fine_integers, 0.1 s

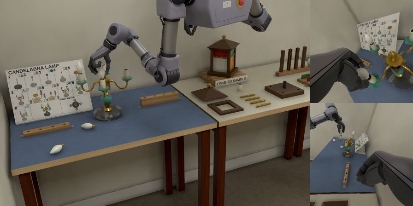R 395 -256 376, -21 25 -94, 66 75 5, 0, tips 15 41 124, 21 52 125, 5 49 125, -12 41 60, -27 39 55. L 426 347 295, 1 0 -100, -73 -68 -1, 38, tips 15 -20 124, 23 -73 125, 5 -73 125, -11 -40 66, -27 -38 59. Base. Camera -1017 1212 831, 71 -58 -40, -65 -76 -5
39469,-25593,37594,-9895,-26605,-2346,0,1486,4115,12401,2080,5157,12524,500,4902,12476,-1155,4143,6018,-2733,3858,5499,42641,34722,29467,-28756,12560,-72,3840,1494,-1980,12427,2286,-7332,12519,500,-7308,12538,-1132,-4028,6606,-2703,-3753,5911,0,0,0

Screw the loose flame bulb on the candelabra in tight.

39471,-25581,37594,-9895,-26602,-2349,0,1581,4506,12292,2077,4934,12450,500,4868,12393,-1148,4141,6027,-2735,3855,5506,42637,34723,29467,-28752,12586,-35,3140,1494,-2480,12427,2286,-6932,12519,500,-6808,12538,-1129,-4029,6617,-2731,-3739,5891,5,5,-1
